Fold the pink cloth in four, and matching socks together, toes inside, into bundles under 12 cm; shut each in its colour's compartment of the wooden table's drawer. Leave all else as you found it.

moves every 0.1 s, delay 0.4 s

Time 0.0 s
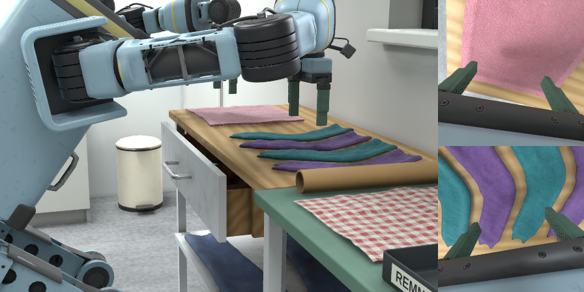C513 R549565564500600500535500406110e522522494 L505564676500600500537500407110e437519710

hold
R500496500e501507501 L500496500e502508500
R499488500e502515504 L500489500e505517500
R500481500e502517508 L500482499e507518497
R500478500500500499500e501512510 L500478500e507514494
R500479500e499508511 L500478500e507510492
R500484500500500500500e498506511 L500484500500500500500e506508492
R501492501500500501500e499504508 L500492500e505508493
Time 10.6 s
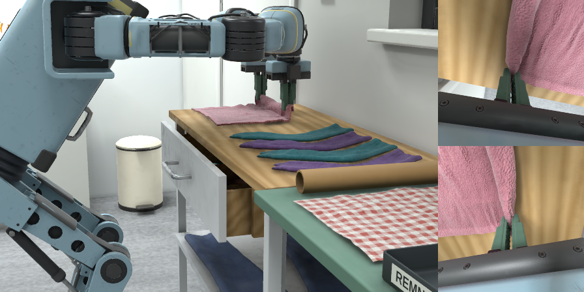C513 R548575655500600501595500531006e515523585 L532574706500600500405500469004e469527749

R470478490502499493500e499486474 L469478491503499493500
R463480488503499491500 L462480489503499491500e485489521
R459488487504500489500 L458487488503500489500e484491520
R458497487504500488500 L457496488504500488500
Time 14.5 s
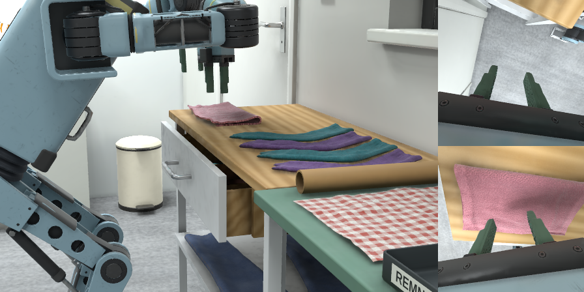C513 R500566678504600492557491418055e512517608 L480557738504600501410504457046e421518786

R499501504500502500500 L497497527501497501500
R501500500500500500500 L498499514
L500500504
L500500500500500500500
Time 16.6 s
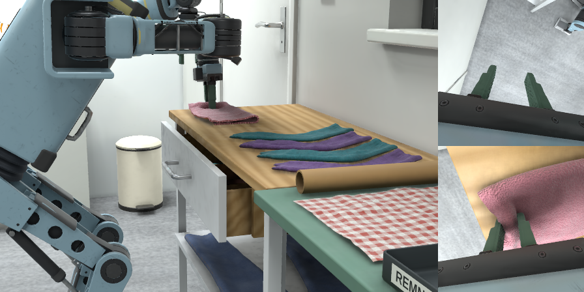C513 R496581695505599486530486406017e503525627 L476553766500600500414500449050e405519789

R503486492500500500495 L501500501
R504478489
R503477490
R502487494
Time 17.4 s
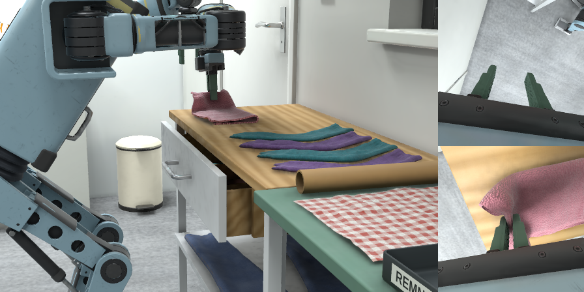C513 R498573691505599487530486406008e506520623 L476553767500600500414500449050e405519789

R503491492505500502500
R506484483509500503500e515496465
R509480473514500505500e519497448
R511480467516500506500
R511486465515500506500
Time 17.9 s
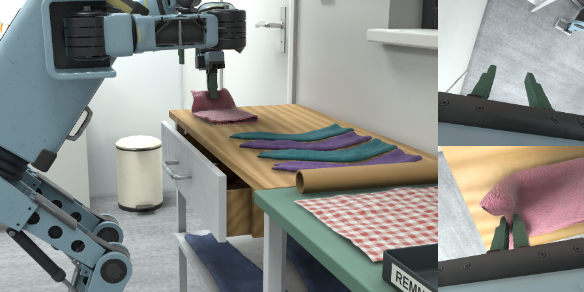C513 R498572691504599487530486406008e506520622 L476554767500600500414500449050e405519789

R511495466513500505500
R509499475510500503500
R506502482507500502500
R507505479507500503500
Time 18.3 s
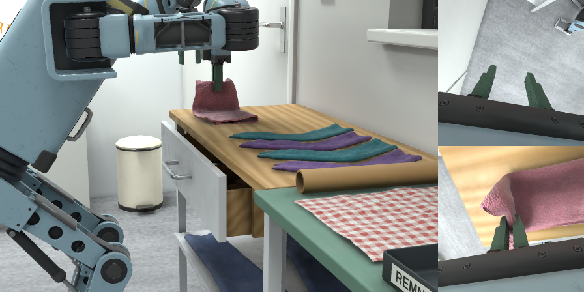C513 R501564680498600506531507405008e514519601 L476553767500600500414500449050e406519789

R509508472509500504500
R510512471511500504500e490517450
R509515474511500504500
R507518478509500503500
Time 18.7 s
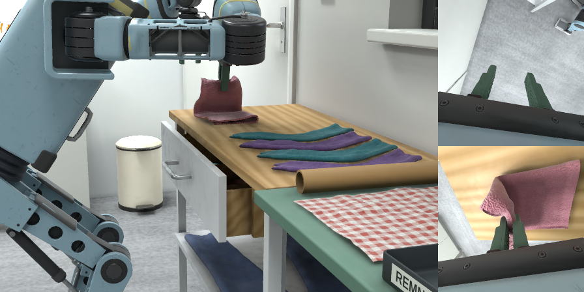C513 R505563668493597522530523407008e515524581 L476553767500600500414500449050e406519789

R506519481508500503500
R506518484508500502500
R505516487506500502531 L500500500
R502510492503500501500
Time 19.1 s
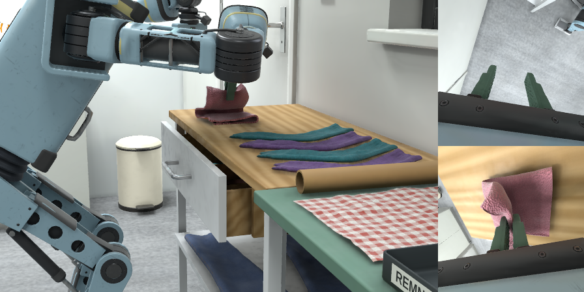C513 R509568656488592537528539412008e511532561 L476553766500600500414500449050e405519789

hold
R500500500
hold
hold
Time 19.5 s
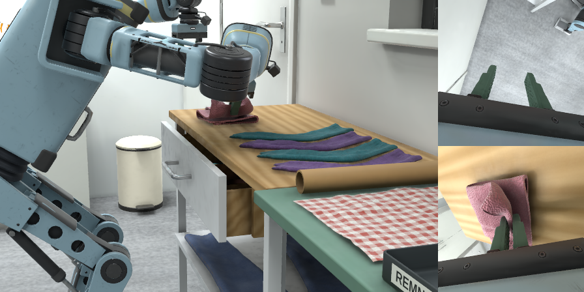C513 R512576648485587546527549417012e505539548 L476553767500600500414500449050e405519789

R500499499 L501500498500500500505
R501492496 L507498491500501500500
R503484491500498500508 L515496483499503500510
R503479486499490497500 L523494473498504499500e530496495
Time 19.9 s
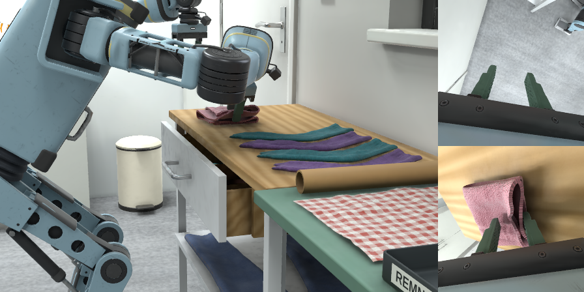C513 R512577648485587547527550417039e504539547 L476554767500600500414500449050e405519789

R502478483497481493518 L529492466498505499510e535493493
R500478482496475491500 L531491464498506499500
R500480482496471490511 L531492463498506499510
R500480483495469489500e504483503 L532492463498506499500
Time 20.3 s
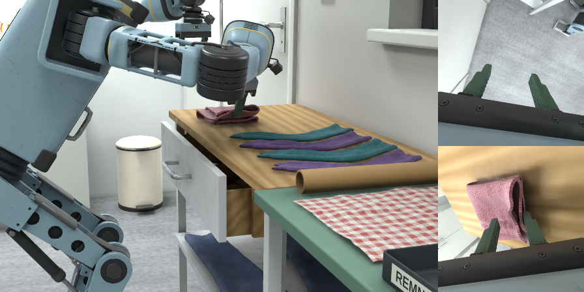C513 R512572645484587546530549418047e504538546 L481552761500600499412500452065e410519788

R501480483495469488511 L532492463498505499510
R501481483495469489500 L531492463497505499500
R501481482495469489512 L531492463497506499510e537493477
R501480482495469489500 L531492463498506499500e535490475
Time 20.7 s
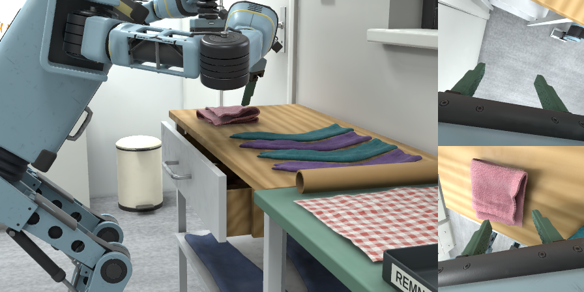C513 R513562637481592534566538435070e505532546 L494549745501600496408499460085e427516784

R501480483495469489511 L530492464498505498505
R501480484495470489500e500481500 L524494471498504498500
R502481484496471489506e496475494 L517495480499503499500
R502484487497476491500e495477494 L508497490
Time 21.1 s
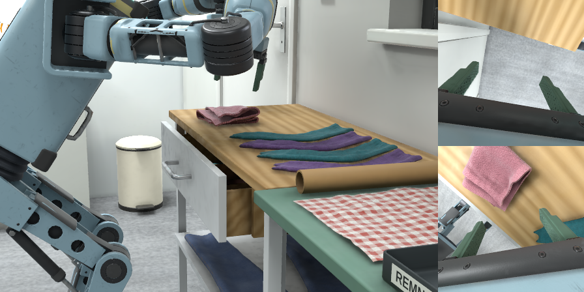C513 R513553629485597519594520472093e506525547 L508545729502600492405499468105e445514775

R501489491497483494500e496481496
R501495495498491497500
L500500501
R500500500
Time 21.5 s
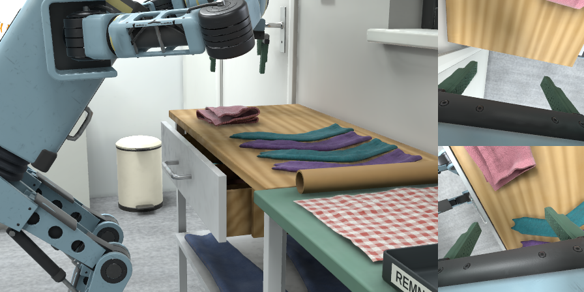C513 R514545622495600508599503515110e506517547 L518542717502599490404500473110e456511765

hold
hold
B500498500
B500495500
B500492500
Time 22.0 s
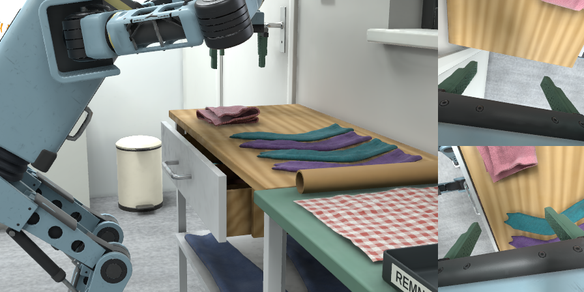C513 R514543620499600505596500527110e505512545 L518542717503599490404500473110e457511764

B501490500
B501487500
B501483500
B501480500
B501478500
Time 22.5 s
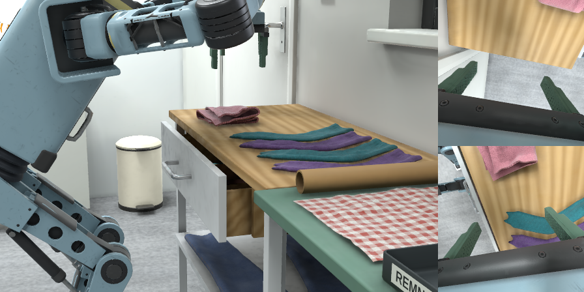C513 R514543618499600505596500527110e505512544 L518542716503599490404500473110e457511763

B501476500
B501473500
B502471500
B502469500
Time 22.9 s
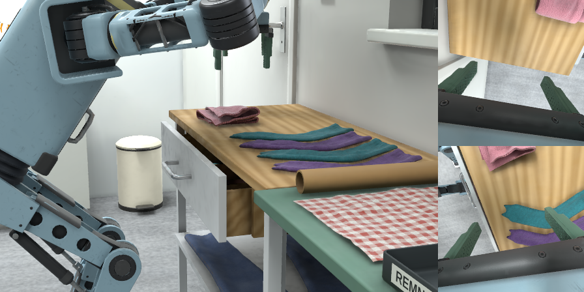C513 R517543612499600505596500527110e508512537 L521542709503599490404500473110e459511756

B502468500
B501466500
B501465500
B502463500
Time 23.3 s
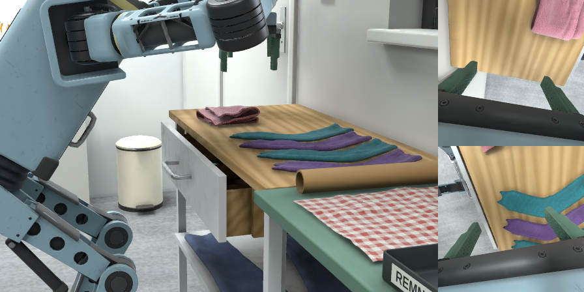C513 R520543600499600505596500527110e511512526 L524542698503599490404500473110e463511745

B502462500
B502462500
B502462500
L500500500 B502461500
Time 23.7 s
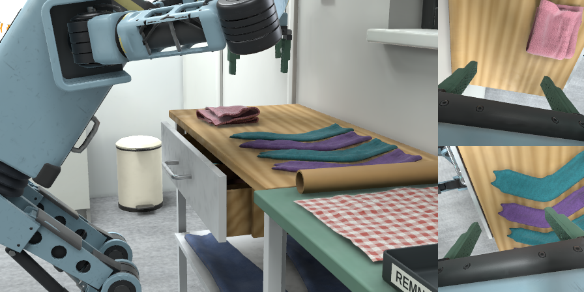C513 R525543586499600505596500527110e516512511 L529542683503599490404500473110e468511730

B502461500
B502462500
B502463500
B502464500
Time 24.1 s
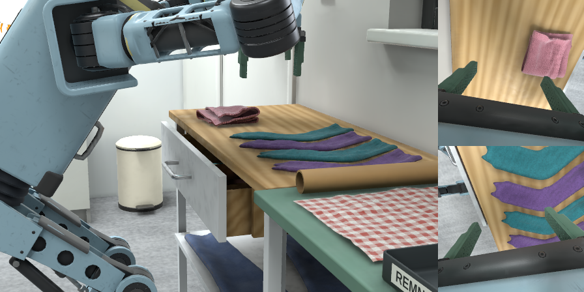C513 R530543570499600505596500527110e522512495 L535542667503599490404500473110e473511714

B502465500
B502466500
B502468500
B502470500
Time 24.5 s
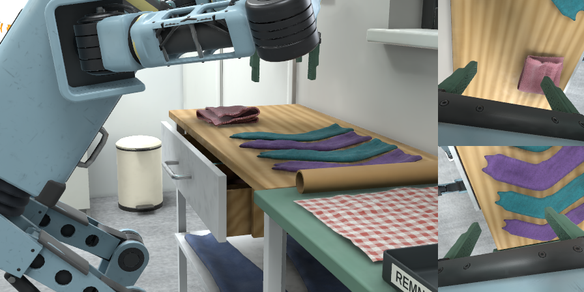C513 R536543554499600505596500527110e527512479 L540542651503599490404500473110e479511698

B501471500
B501473500
B501476500
B501479500
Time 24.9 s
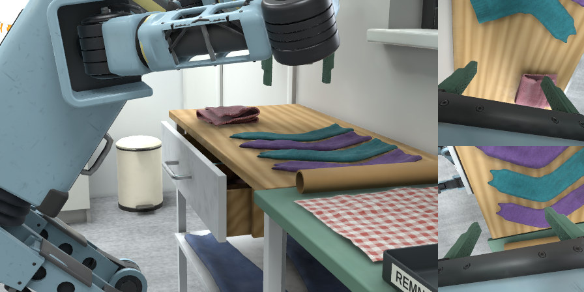C513 R541543539499600505596500527110e532512465 L545542636503599490404500473110e484511683

B501482500
B501484500
B501487500
B501490500
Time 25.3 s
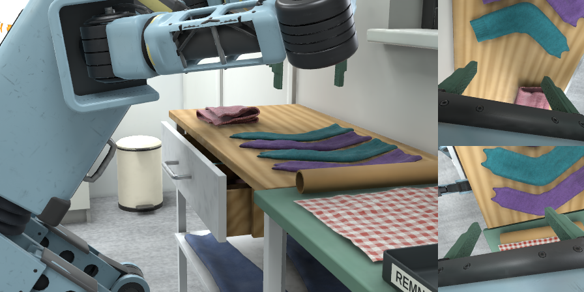C513 R545543528499600505596500527110e536512453 L549542625503599490404500473110e487511672

B500493500
B500496500
hold
hold
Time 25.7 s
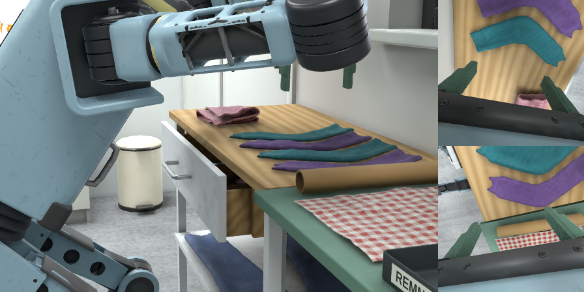C513 R547543521499600505596500527110e538512446 L551542618503599490404500473110e490511665

R495507510500503499493 L507505493500497500494
R489515519499507498480 L514510483499493500484
R485523528499511497500 L522516475499489499500
R481528535499514496487 L528519470499486499489
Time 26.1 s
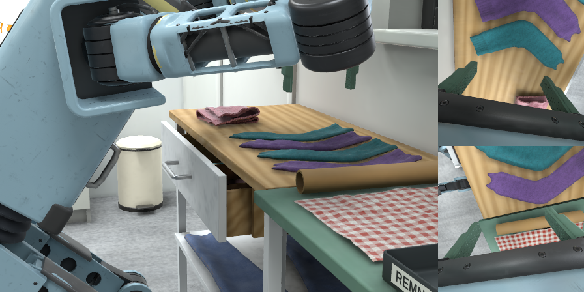C513 R548543519499600505596500527110e539512444 L552542616503599490404500473110e490511663

R479529538499514495500 L529521467499485499500
R479529537499514495487e513504542 L529521467499485499489
R479529537499515496500e511504547 L530520466499485499500e520504466
R480527536499514496494e508506548 L530520467499485499490e519503464
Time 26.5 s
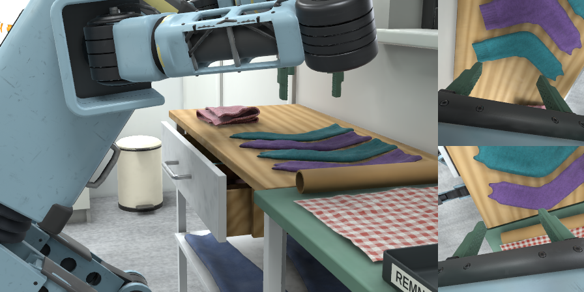C513 R543549527502600504599497517090e542513451 L558546610504599490407500464094e495513658

R483522529499511496500 L530520467499485498500e518505462
R488517521499508497500 L529522467499485498489
R494509511500505499500 L530520466499485498500
L529520468499486499495
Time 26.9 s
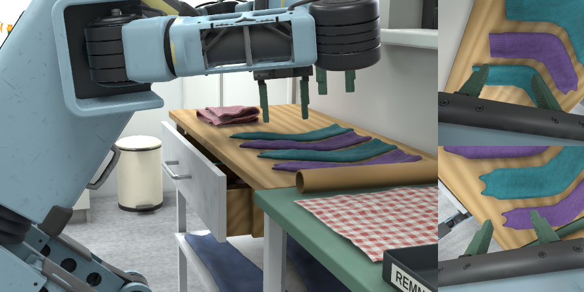C513 R534562544510600500599490495064e548515470 L571556595507599490418500443072e505516644

L523516474500488499500
L516511482500492499500
L509506491499496499500
hold
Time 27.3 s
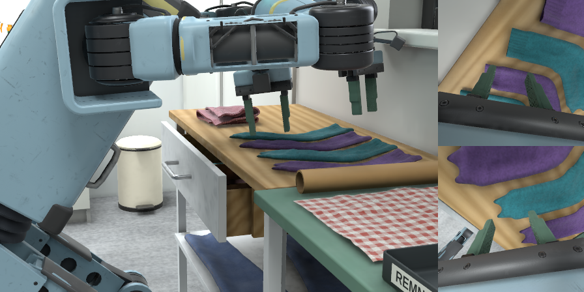C513 R529569554514599497597486482058e549518484 L584565580511599490433500426051e513519625

hold
hold
R500509502 L499508502501500500500
R501518503 L498517503502501500500
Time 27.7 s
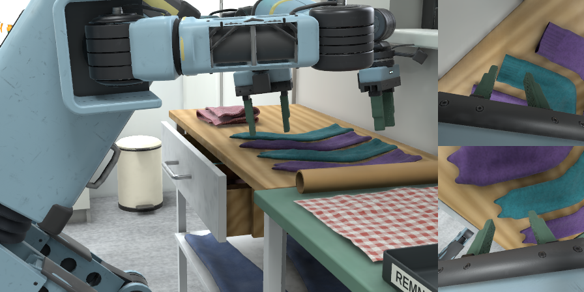C513 R529569553514599497597486482058e549518484 L591570572513599491443500418046e515521610

R501522504500501500500 L498523503503501500500
R501522503 L499522503
R500518502 L499518502
R500513501500500500460 L499513501501500500460
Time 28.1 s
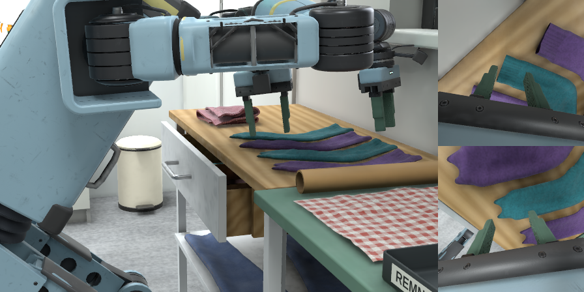C513 R529571554514599497597486482058e549519484 L591571572513599492443501418046e515522611

R503507500501500500460 L498507498501500500460
R508505499500500499460 L497506496500500501461
R511504498500500499466 L497506495e500500500
R513504498 L496506495501500500500e500499502
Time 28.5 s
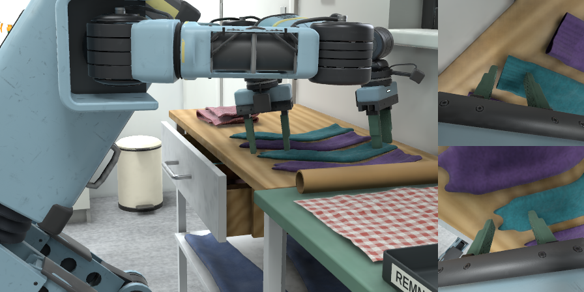C513 R529580555513599497597486481058e549524485 L591580574513599494442503418046e515527612

R511504498 L497506495
R509504498 L497506495
R506504498
R503503499 L499505499
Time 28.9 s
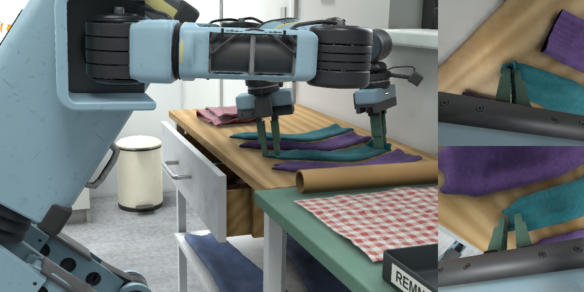C513 R531582555514599498597486481006e549525484 L589581571513599494442502418003e515527611

R502496499 L499498499
R501486499 L500488499
R500476500 L500476499
R499470500e500481500 L499470500
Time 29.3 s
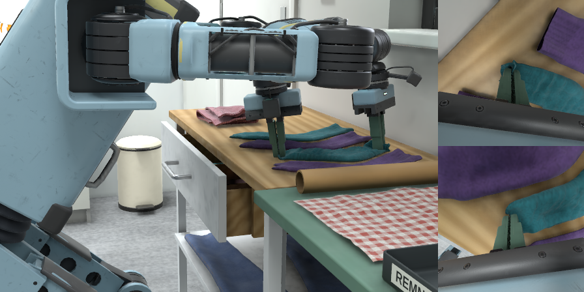C513 R534582554514599498597486481002e549525482 L588581570513599495442504418003e515526612

R499474500e499482502 L500474500
R500480500 L500480500
R500490500 L500490500
R500497500
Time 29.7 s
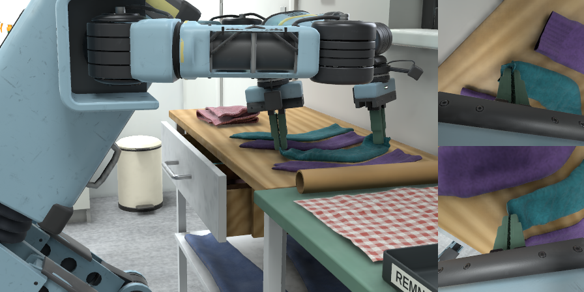C513 R535576554514599498597486481002e549522482 L588576570513599495442503418003e515524612

hold
L500499500
hold
hold
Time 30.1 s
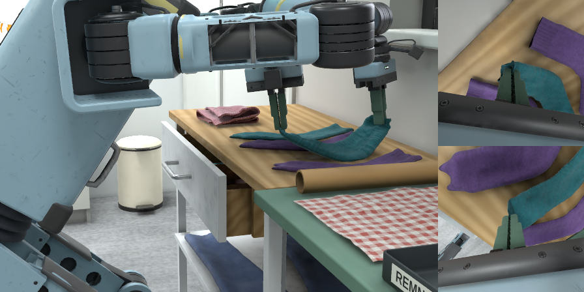C513 R535567554514599498597486481002e549516482 L588567570513599495442503419003e515519612

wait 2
R496500511500500501500 L497500510500500501500
R490500523500500502500 L493500522501500502500
R486500535500500503500 L490501534501500503500
R483500543501500504500 L487501541501501503500e493499538
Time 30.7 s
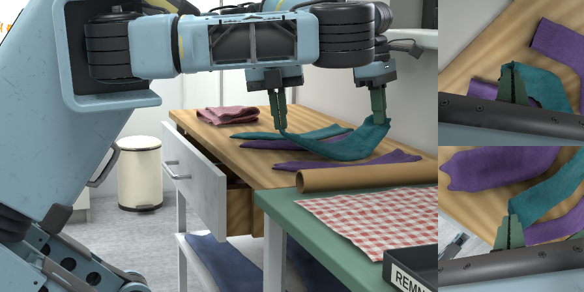C513 R535567554514599498597486481002e549516482 L588567570513599495442503418003e515519612

R481500547501500504500e492500546 L485500544501501503500e491498540
R481500548501500503500e489498547 L485499545501500504500e489499536
R481500547501500503500e486499545 L486500545502500504500
R481501546501501504500 L486501544502500504500
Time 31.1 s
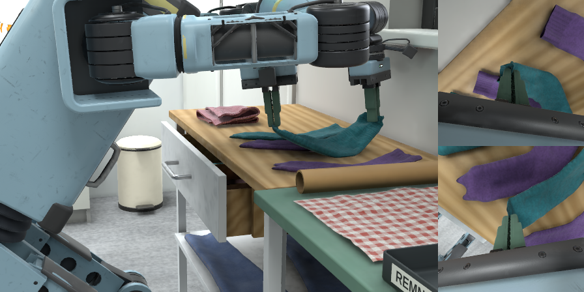C513 R531567563511599498598489481002e548517492 L585567579510599496442503418003e514520620

R482503545502501504500 L486503542501500504500
R484507541502500503500 L487507538501500503500
R489514528501500502500 L491515527501500502500
R493522516 L495522515501500502500
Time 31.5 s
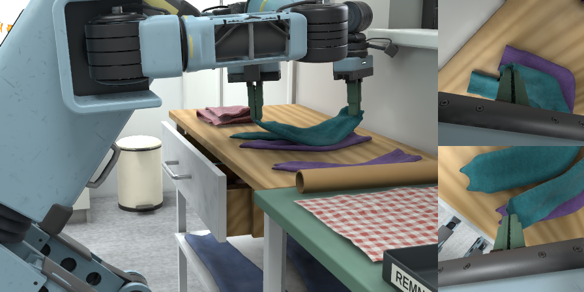C513 R523567584505600498598494481002e544517512 L579567599505600498441501419003e509519637

R498524507 L499524506
R500521501500500500528 L500520502501500500527
R500512500 L500512500
L500504499
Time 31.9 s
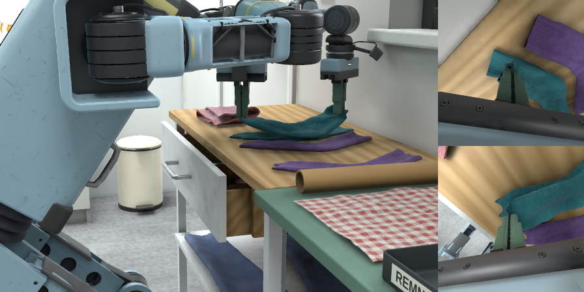C513 R516571601501600499598499480002e536520528 L573570615501600499441500419003e504521647

hold
L500500500
hold
hold
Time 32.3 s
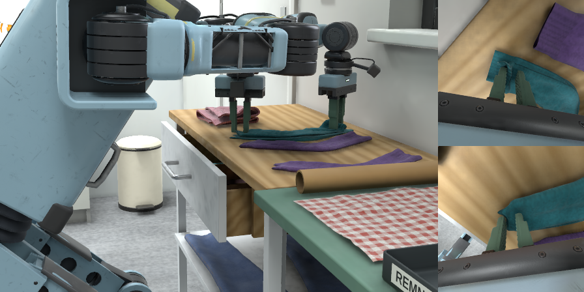C513 R515579603500600499598500480024e535525529 L573579616500600500441500419024e503526648

hold
R496490500 L503490503
R495481498500499500503e501487499 L503481507500502500504e500487501
R507481488500495500500e508487487 L489479513500509500500
R522485475500492500506e516492473 L473482519500515500509
R532489468500491501500e519495465 L463486523500519500500
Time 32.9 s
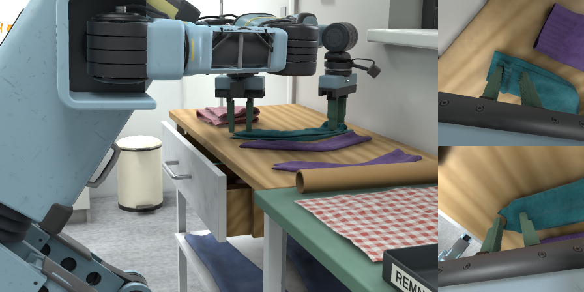C513 R515579603500600500598500480030e535525529 L573579616500600500441500419030e503526648

R537492465500490501503e519497459 L457490523500522500505
R539493464500489500500 L454490521500524500500
R538493463500489500504 L451491515500526500505
R538493464500489500500 L452492501500526499500
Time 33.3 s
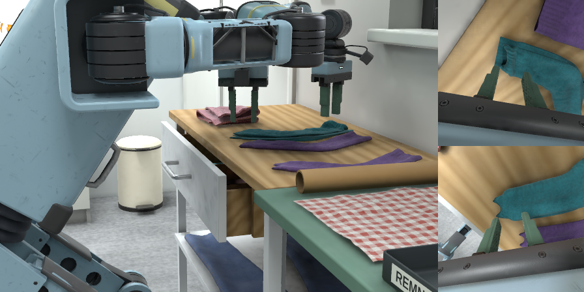C513 R519571597501600500599499487037e539520524 L568570622500600500432500427039e499521655

R539494465499489500503 L455495486500525499503
R542495471500489499500 L464499470500522498500e489498507
R546496480502490499500 L473502458500518497500e504499497
R548498497503492499500 L480504451500515497500e515500490
